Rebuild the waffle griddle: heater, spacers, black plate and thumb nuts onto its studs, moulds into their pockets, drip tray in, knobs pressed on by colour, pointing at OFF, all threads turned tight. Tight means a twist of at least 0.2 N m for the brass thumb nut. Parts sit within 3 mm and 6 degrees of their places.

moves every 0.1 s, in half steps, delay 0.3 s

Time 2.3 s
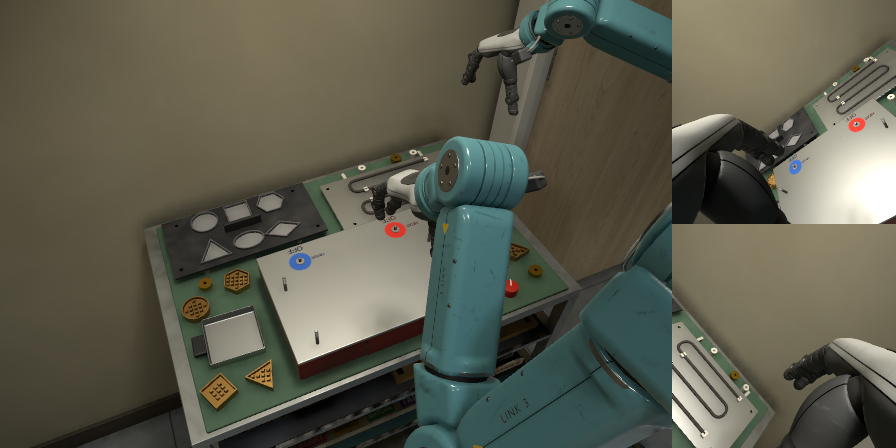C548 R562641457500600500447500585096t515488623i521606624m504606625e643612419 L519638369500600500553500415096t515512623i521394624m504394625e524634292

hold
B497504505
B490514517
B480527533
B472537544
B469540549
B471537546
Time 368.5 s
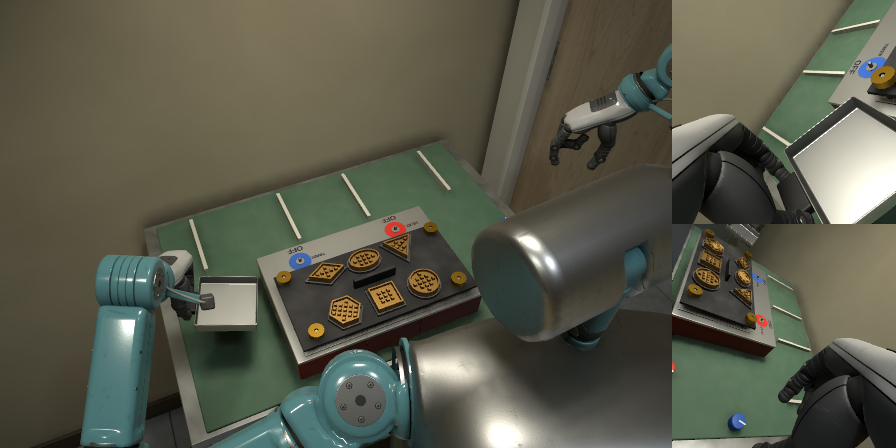C548 R598662433500600500402501522029t515516624i515577626m506543574e667643385 L433681377498600501504501400020t515478624i515430625m507456564e434671289

L559502597501532502500
L558502596503530501500
L557500598503530501500
L556500596503530501500
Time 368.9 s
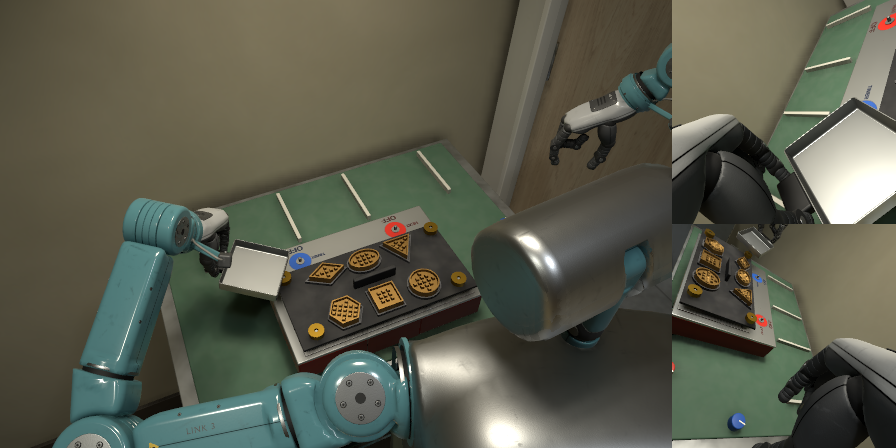C548 R598661434501600500402501522029t515516624i515577626m506543574e667643385 L444678396496600501480501402020t515478624i515430625m507455563e427660305

L559500597503530501500
Re500498500 L558500596503530501500e519452600
L556500596501530502500e528452601
L554498597503530501500e537460603
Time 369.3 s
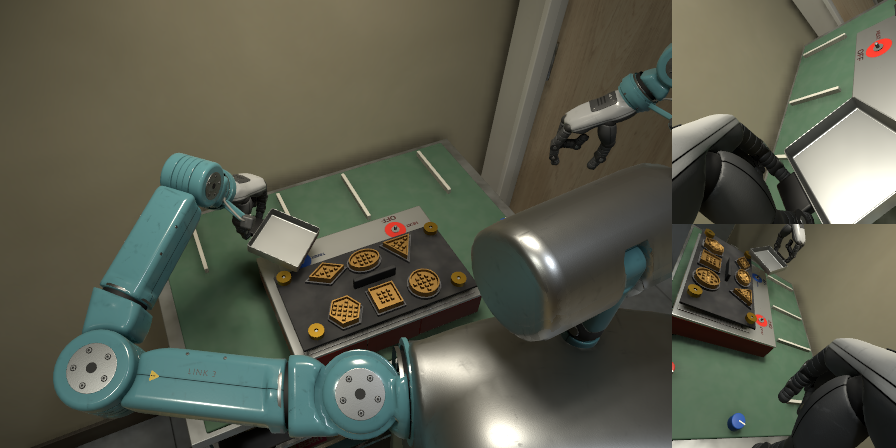C548 R598661434501600500402501522029t515516624i515577626m506543574e667642385 L456678416496600503459501409020t515478624i515430625m507455563e425649325

L556502596503532501500
L556504596503532501500
L555508593503530501500
L546532576501532502500
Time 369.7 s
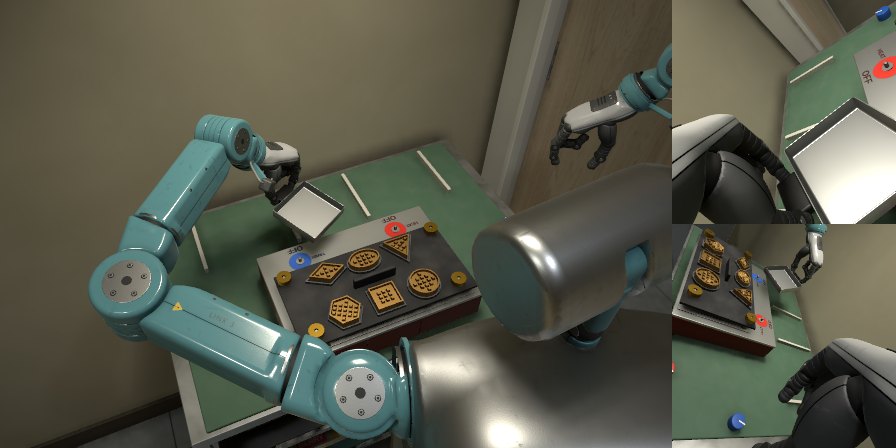C548 R598661433501600500402501522029t515516624i515577626m506543574e667642385 L468678437495600504439501421020t515478624i515430625m507455563e431639347

L535560557501536502500
L519584533503534501500e536542548
L505590513503528501500e519544527
L498576501501518502500t504455480e509534512
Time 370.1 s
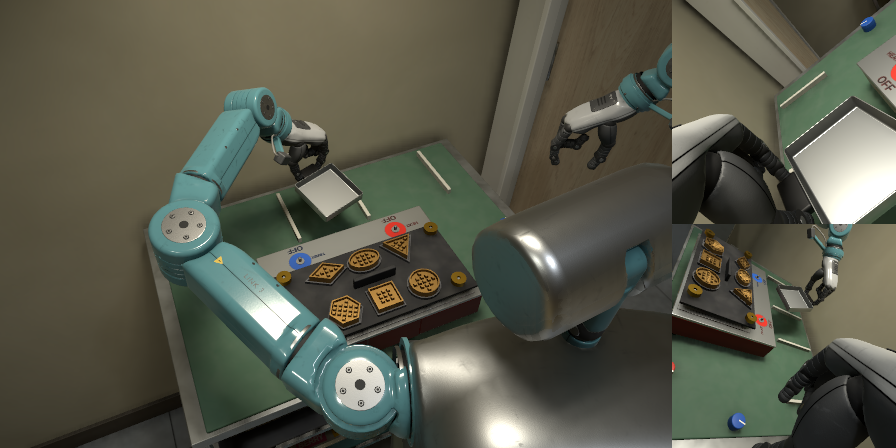C548 R599661434501600500402501522029t515516624i515577626m506543574e667642385 L478683455496600506422500437020t515478624i515430625m507455563e443639368

L499552498501510502500
L499526498
hold
hold
